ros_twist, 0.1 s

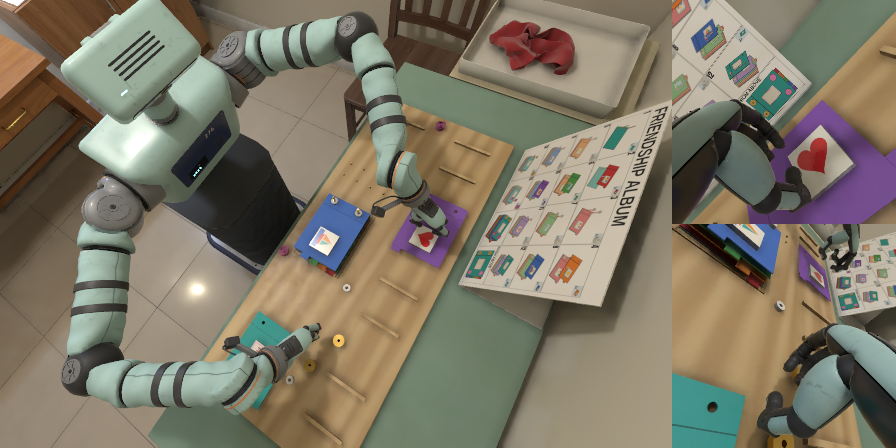R 599 -243 827, 0 0 -100, 38 93 0, 15, tips 14 20 90, 14 59 92, 5 36 62. L 711 118 839, 0 0 -100, -100 0 0, 14, tips 14 -21 90, 14 -58 92, 5 -36 62. Base. Camera 739 -164 1551, -29 24 -93, 84 53 -13

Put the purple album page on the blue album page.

right_twist: {linear: {x: 0.034, y: -0.213, z: -0.026}, angular: {x: 0.02, y: -0.04, z: 0.24}}
right_gripper: {position: 0.015}
right_thumb: {thumb_x: 0.000, thumb_y: 0.000, thumb_z: 0.000}
right_index: {index_x: 0.000, index_y: 0.000, index_z: 0.000}
right_middle: {middle_x: 0.000, middle_y: 0.000, middle_z: 0.000}
left_twist: {linear: {x: 0.000, y: 0.000, z: 0.000}, angular: {x: 0.00, y: 0.00, z: 0.00}}
left_gripper: {position: 0.014}
left_thumb: {thumb_x: 0.000, thumb_y: 0.000, thumb_z: 0.000}
left_index: {index_x: 0.000, index_y: 0.000, index_z: 0.000}
left_middle: {middle_x: 0.000, middle_y: 0.000, middle_z: 0.000}
cmd_vel: {linear: {x: 0.000, y: 0.000}, angular: {z: 0.00}}
